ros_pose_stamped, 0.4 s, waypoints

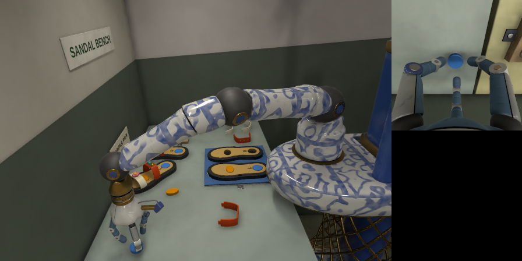R 650 232 48, 0 0 -100, 50 86 0, 49, tips 0 -32 147, 28 16 147, -28 16 147. Base. Camera 397 746 638, 8 -89 -44, -100 -4 -9
pose: {position: {x: 0.6504, y: 0.2315, z: 0.0482}, orientation: {x: 0.260, y: 0.965, z: 0.000, w: 0.002}}
gripper: {position: 0.0486}
thumb: {thumb_x: 0.0000, thumb_y: -0.0321, thumb_z: 0.1469}
index: {index_x: 0.0279, index_y: 0.0162, index_z: 0.1465}
middle: {middle_x: -0.0281, middle_y: 0.0162, middle_z: 0.1466}
base: {forward: 0.0000, left: 0.0000, turn_left: 0.000}

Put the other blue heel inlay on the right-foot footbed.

pose: {position: {x: 0.6527, y: 0.2284, z: 0.0281}, orientation: {x: 0.260, y: 0.965, z: 0.001, w: 0.002}}
gripper: {position: 0.0485}
thumb: {thumb_x: 0.0000, thumb_y: -0.0322, thumb_z: 0.1469}
index: {index_x: 0.0275, index_y: 0.0165, index_z: 0.1464}
middle: {middle_x: -0.0282, middle_y: 0.0164, middle_z: 0.1465}
base: {forward: -0.0004, left: 0.0000, turn_left: 0.000}
